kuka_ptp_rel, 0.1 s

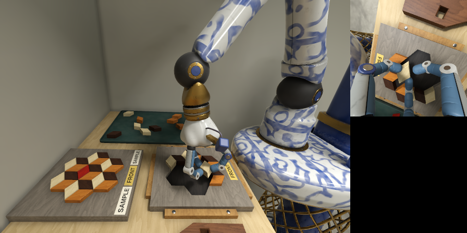R joints -26 21 -7 122 18 47 17, 364 158 49, -20 12 -97, 96 -18 -22, 27, tips 0 -23 133, 16 9 130, -19 12 133. Torso joints 510. Base. Camera 462 467 338, -5 -91 -41, -100 3 5

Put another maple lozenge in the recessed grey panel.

PTP_REL {A1 0.06, A2 0.23, A3 0.37, A4 0.07, A5 -0.46, A6 -0.11, A7 -1.42}
GRIP(11.7)
